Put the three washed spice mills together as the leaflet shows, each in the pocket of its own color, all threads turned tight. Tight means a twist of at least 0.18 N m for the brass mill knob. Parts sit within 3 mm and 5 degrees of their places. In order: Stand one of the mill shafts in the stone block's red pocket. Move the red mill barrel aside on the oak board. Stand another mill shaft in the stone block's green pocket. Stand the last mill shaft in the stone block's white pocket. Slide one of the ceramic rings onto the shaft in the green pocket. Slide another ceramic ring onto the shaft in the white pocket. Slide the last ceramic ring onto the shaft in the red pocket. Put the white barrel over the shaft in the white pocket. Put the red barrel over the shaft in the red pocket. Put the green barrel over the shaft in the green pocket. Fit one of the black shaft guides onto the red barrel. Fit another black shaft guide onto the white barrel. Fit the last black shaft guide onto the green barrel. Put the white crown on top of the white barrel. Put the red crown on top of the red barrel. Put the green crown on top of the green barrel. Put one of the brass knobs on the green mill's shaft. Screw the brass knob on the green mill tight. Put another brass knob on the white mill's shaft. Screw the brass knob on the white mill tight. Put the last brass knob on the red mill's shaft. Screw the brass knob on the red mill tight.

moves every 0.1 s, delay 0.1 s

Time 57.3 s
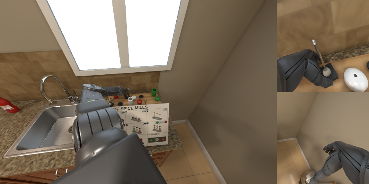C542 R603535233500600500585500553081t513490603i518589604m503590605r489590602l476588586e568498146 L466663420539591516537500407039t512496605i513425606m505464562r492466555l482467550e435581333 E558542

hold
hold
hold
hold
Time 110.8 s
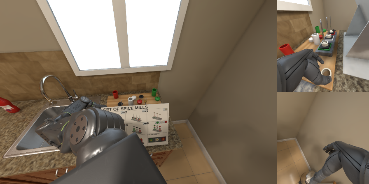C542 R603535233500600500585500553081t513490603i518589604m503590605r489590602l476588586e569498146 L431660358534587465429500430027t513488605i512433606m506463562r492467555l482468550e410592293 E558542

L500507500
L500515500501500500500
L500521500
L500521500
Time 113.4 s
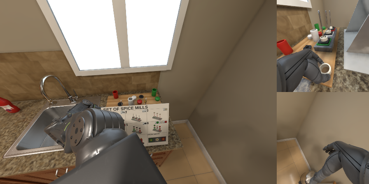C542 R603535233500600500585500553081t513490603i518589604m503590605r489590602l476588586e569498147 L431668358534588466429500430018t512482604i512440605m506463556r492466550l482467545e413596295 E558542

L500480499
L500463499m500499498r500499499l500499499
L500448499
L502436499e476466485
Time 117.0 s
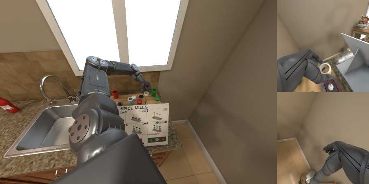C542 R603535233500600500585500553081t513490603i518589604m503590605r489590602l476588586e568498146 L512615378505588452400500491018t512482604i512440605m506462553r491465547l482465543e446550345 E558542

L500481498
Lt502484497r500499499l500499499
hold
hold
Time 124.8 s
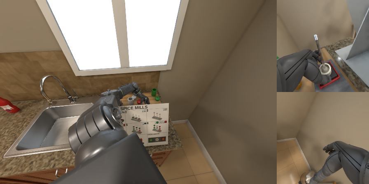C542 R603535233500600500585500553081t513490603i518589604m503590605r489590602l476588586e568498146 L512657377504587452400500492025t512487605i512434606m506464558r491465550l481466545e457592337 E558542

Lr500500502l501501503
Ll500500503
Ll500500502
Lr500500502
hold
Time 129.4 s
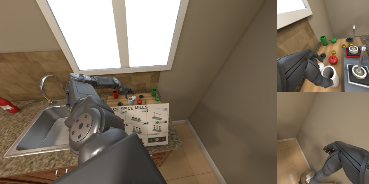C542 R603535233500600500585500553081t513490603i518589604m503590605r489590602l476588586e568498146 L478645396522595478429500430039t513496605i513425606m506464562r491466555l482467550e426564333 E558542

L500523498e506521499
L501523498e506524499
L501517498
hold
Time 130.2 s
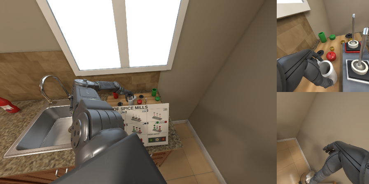C542 R603535233500600500585500553081t513490603i518589604m503590605r489590602l476588586e569498146 L478653396522595478429500430039t513496605i513425606m506464562r491466555l482467550e428572332 E558542

Lt500496500i500503500
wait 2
Lt500497500i500503500
Lt500497500
Li500503500
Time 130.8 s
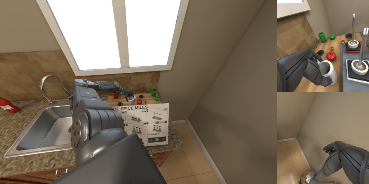C542 R603535233500600500585500553081t513490603i518589604m503590605r489590602l476588586e568498146 L478653396522595478429500430032t513491605i513430606m506464562r491466555l482467550e428572332 E558542

Lt500497500i499503500
Lt500501500i499504500
Lt500497500i500503500
Lt501488499i501510499m500500498r500500498l500500498
Lt501479497i502518497m500500497l501500498
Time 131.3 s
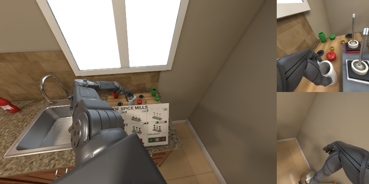C542 R603535233500600500585500553081t513490603i518589604m503590605r489590602l476588586e568498146 L478653396522595478429500430031t512491605i512431606m506464562r491466555l482467550e428572332 E558542

Lt501479496i502520496r500500497
Lt501477495i502522495m500500497l501499498
Lm500500497r500500498
Lr500500498l500500498
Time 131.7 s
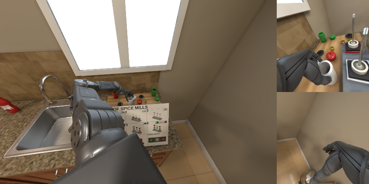C542 R603535233500600500585500553081t513490603i518589604m503590605r489590602l476588586e569498146 L478653396522595478429500430028t513489605i512433605m506464559r492466552l482467548e428572332 E558542

Lm500500497r500500498l500500498
hold
Lm500500498r500500498l500499498
L499497499
L499490499m500499498r500499498l500499498
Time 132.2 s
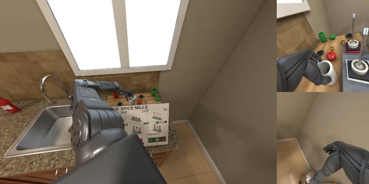C542 R603535233500600500585500553081t513490603i518589604m503590605r489590602l476588586e569498146 L478653396522595478429500430027t513488604i512433605m506464555r492466549l482466545e428572332 E558542

L500480498e491491495
L500464497e484488491
L501449497e478489484
L501436494t500477495r500499499e475494480
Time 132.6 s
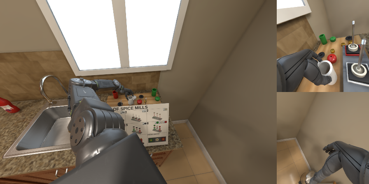C542 R603535233500600500585500553081t513490603i518589604m503590605r489590602l476588586e568498146 L478647395522595478429500430028t513488604i512433605m506463553r492465548l482465543e426570331 E558542

L503430489500501500500e475502476
L506429481500502500500e476510472
L509432473500503500500e481517474
L513438464500504500500e486524474
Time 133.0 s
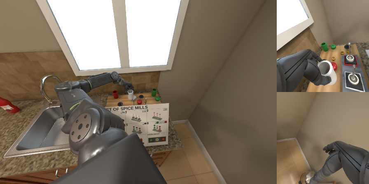C542 R603535233500600500585500553081t513490603i518589604m503590605r489590602l476588586e569498146 L480626392522595478428500431028t511488604i512433605m506463553r492465547l482465543e418569324 E558542

L516446458500504500500e491529476
L517459458500504500500e496529480
L515472461499504499500e500526485
L512489471499504499500e501520489
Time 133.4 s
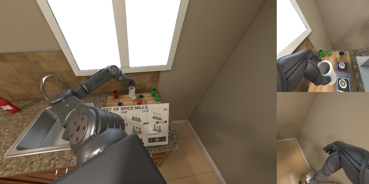C542 R603535233500600500585500553081t513490603i518589604m503590605r489590602l476588586e569498146 L484609380520595478425500434028t511488604i512433605m506463553r492465547l482465543e414577316 E558542

L508503481e501513493
L504508490
hold
hold
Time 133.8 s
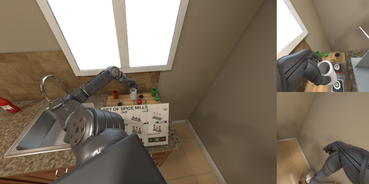C542 R603535233500600500585500553081t513490603i518589604m503590605r489590602l476588586e569498146 L487609375520595476423500436028t511488604i512433605m506463553r492465547l482465543e414582314 E558542

hold
hold
L500499498
hold
L500499498
hold
L500499498
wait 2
L500507498
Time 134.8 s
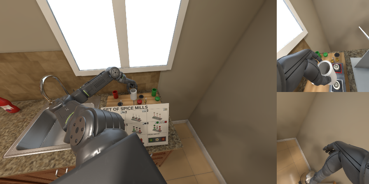C542 R603535233500600500585500553081t513490603i518589604m503590605r489590602l476588586e569498146 L487610374520595476423500436028t511488604i512433605m506463553r492465547l482465543e414582313 E558542

L500516498
L500531498
L500541499
L500550499
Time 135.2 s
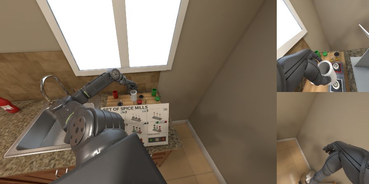C542 R603535233500600500585500553081t513490603i518589604m503590605r489590602l476588586e569498146 L487614374520595476423500436028t511488604i512433605m506463553r492465547l482465543e415583313 E558542

L499553498e504512496
L499549498
L499542498
L500532498500500500500
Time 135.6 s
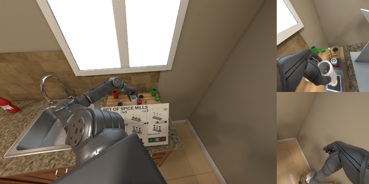C542 R603535233500600500585500553081t513490603i518589604m503590605r489590602l476588586e569498146 L487631374520595476423500436028t511488604i512433605m506463553r492465547l482465543e416587311 E558542

L500525498
L500519498
L500515499
L499510499
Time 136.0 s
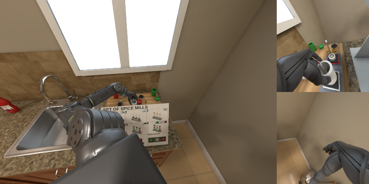C542 R603535233500600500585500553081t513490603i518589604m503590605r489590602l476588586e569498146 L487640374520595475423500436028t511488604i512433605m506463553r492465547l482465543e417590311 E558542

hold
hold
hold
Lt501483497i503517497r500499500
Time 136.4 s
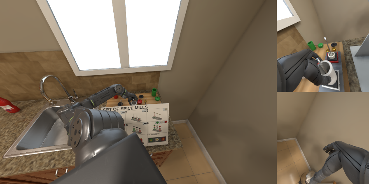C542 R603535233500600500585500553081t513490603i518589604m503590605r489590602l476588586e569498146 L487643374520595476423500436028t511488604i512432605m506463553r492465547l482465543e418591311 E558542

Lt500494500i501506500r500499500
Lt500501500i499500500r500501500
Lt500501500i499499500r500501500
Lt500501500i499498500
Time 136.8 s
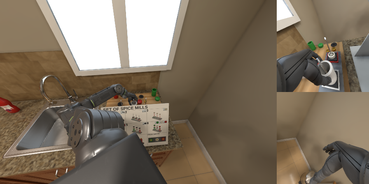C542 R603535233500600500585500553081t513490603i518589604m503590605r489590602l476588586e569498146 L487643374520595476423500436030t511490605i512431605m506463553r492465547l482465543e418591311 E558542

Lt500502500i500498500
Lt500506500i500496500m500500501r500500501l500500501
Lt501504500i501497500m500501505r500502502l501502502
Li501499500m500502506r500501505l500501504
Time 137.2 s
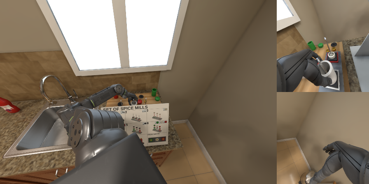C542 R603535233500600500585500553081t513490603i518589604m503590605r489590602l476588586e569498146 L487643374520595476423500436036t511494605i512428605m506463553r492465548l482466543e418591311 E558542

Lt501500500m500501506l500501503
Lm500500505r500500503
Lr500500502l500500501
Ll500500501
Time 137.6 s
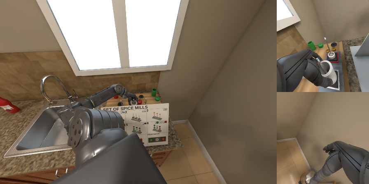C542 R603535233500600500585500553081t513490603i518589604m503590605r489590602l476588586e569498146 L487643374520595476423500436036t512495604i513427605m506464561r492466552l482467547e418591311 E558542

Lr500500502l500500501
Lr500500502l501500503
L500496498t500501500i500498500
L500489499
L497485501500498500500
L492485506500496500500
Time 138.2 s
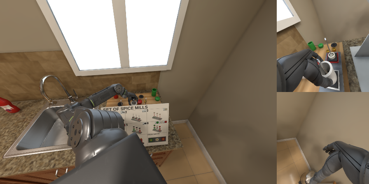C542 R603535233500600500585500553081t513490603i518589604m503590605r489590602l476588586e569498146 L487641374520595476423500436037t512495605i513426605m506464562r492466555l482467550e418591311 E558542

L483491513499491500500
L474497521499487499500
L466502528499482498500
L461504533499479498500e499500498
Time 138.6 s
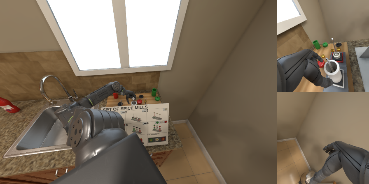C542 R603535233500600500585500553081t513490603i518589604m503590605r489590602l476588586e568498146 L482639379523594477430500429038t512495605i513426605m506464562r492466555l482467550e417590310 E558542

L457505535499477498500
L456505537499476498500
L455505537499476498500
L456505537499476498500
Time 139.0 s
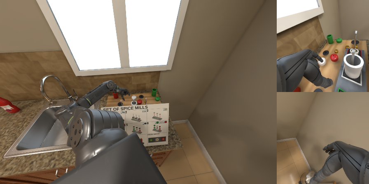C542 R603535233500600500585500553081t513490603i518589604m503590605r489590602l476588586e569498146 L469641391531593482449500414038t512495605i513425605m506464562r492466555l482467550e417590310 E558542

L456505537499476498500
L456505537500476498500
L456505537500476498500
L456505537500476498500
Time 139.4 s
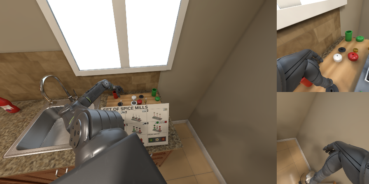C542 R603535233500600500585500553081t513490603i518589604m503590605r489590602l476588586e569498146 L455642403538592489473500404038t512495605i513425605m506464562r492466555l482467550e419591313 E558542

L457505536500477498500
L460504534500478498500
L466504528501481499500
L475502521501486499500
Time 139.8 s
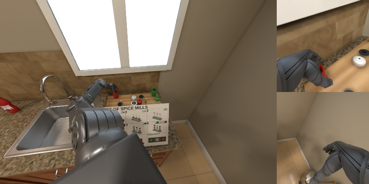C542 R603535233500600500585500553081t513490603i518589604m503590605r489590602l476588586e569498146 L442644415542591498498499400038t512495605i513425605m506464562r492466555l482467550e424590319 E558542

L483501513501490500500
hold
hold
hold
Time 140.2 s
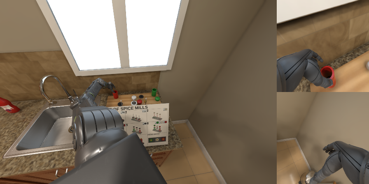C542 R604535233500600500585500553081t513490603i518589604m503590605r489590602l476588586e569498146 L437645420542591503508500400038t512495605i513425605m506464562r492466555l482467550e427589323 E558542

hold
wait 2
L500508499
L501517499
L501524499500501500500
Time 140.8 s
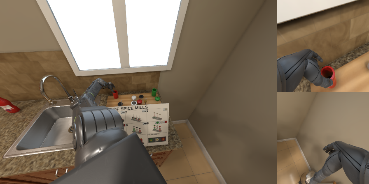C542 R604535233500600500585500553081t513490603i518589604m503590605r489590602l476588586e569498146 L437645420542591504509500400038t512495605i513425605m506464562r492466555l482467550e428590323 E558542

L501524499
L500517499
hold
hold
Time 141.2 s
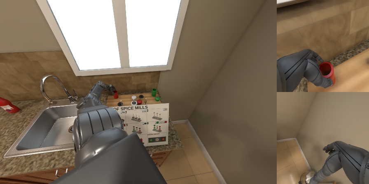C542 R603535233500600500585500553081t513490603i518589604m503590605r489590602l476588586e569498146 L437653420542591503508500400038t512495605i513425605m506464562r492466555l482467550e433592326 E558542

hold
hold
hold
Lt500495500i500505500
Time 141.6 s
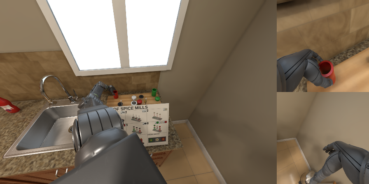C542 R603535233500600500585500553081t513490603i518589604m503590605r489590602l476588586e569498146 L437653420542591503508500400038t512495605i513425605m506464562r492466555l482467550e434592326 E558542

hold
hold
Lt500497500i500505500
Lt500497500i500505500
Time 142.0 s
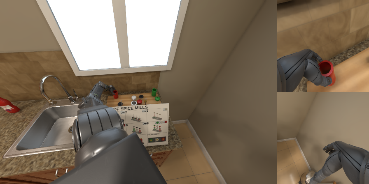C542 R603535233500600500585500553081t513490603i518589604m503590605r489590602l476588586e569498146 L437654420542591503508500400031t512491605i513430605m506464562r492466555l482467550e434592326 E558542

Lt500501500i500505500
Lt501494500i501506500l500500499
Lt502484498i502514498m500500498r500500498l500500498
Lt502477496i502519496m500500497
